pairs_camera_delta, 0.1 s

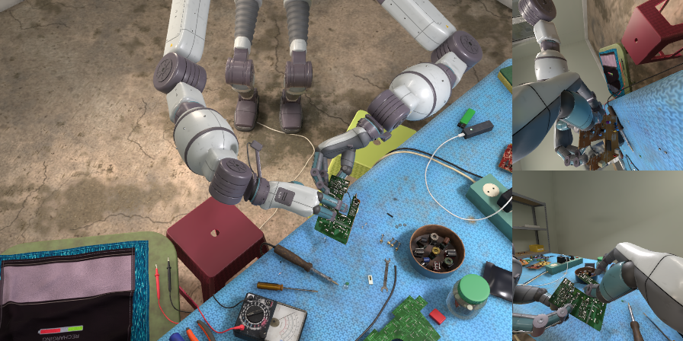R 172 87 1464, 66 24 71, 67 24 -70, 12, tips 37 42 154, 30 99 155, 7 51 135. L 186 48 1554, -20 96 -21, 96 15 -25, 0, tips 21 -54 151, 31 -63 155, 7 -63 155. Camera 1397, 0 -56 -83

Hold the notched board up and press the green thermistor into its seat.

R: position x=+0 y=+0 z=+0 rotation rx=+0.1 ry=+0.1 rz=+0.0 grip=-1 thumb thumb_x=+0 thumb_y=+0 thumb_z=+0 index index_x=+1 index_y=+0 index_z=+0 middle middle_x=+0 middle_y=-1 middle_z=+1 | L: position x=+1 y=+1 z=+2 rotation rx=-0.1 ry=+0.2 rz=+0.1 thumb thumb_x=+4 thumb_y=-24 thumb_z=-11 index index_x=-3 index_y=+22 index_z=-10 middle middle_x=+1 middle_y=+12 middle_z=-6
